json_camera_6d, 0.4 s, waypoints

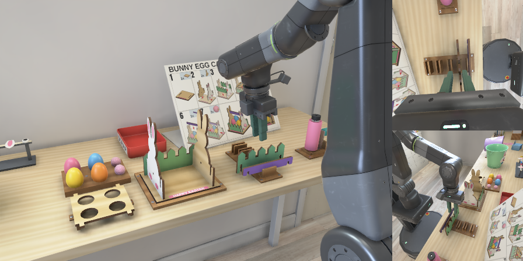R 180 10 902, 15 87 47, 43 37 -83, 22. Base. Camera 1269, 1 -92 -40
{"arm": {"position": [0.180, 0.010, 0.902], "rotation": [0.891, -0.324, 0.317, 0.428, 0.368, -0.826], "gripper": 0.022}, "base": [0.000, 0.000, 0.000]}

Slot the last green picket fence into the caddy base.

{"arm": {"position": [0.191, 0.071, 0.927], "rotation": [0.891, -0.324, 0.317, 0.427, 0.368, -0.826], "gripper": 0.022}, "base": [0.000, 0.000, 0.000]}
